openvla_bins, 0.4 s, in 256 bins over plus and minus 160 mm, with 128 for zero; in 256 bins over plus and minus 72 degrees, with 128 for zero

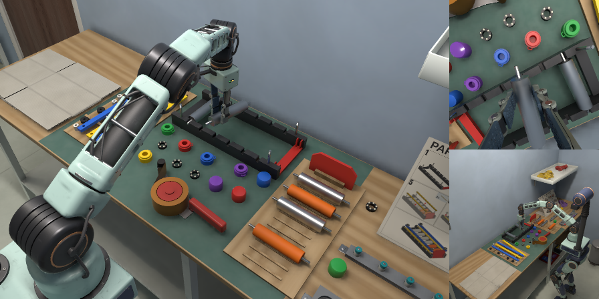R -16 -115 1245, -3 71 70, -63 -56 54, 34. Base. Camera 924, 2 -71 -70

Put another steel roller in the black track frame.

108 116 172 129 114 114 1 128 128 128
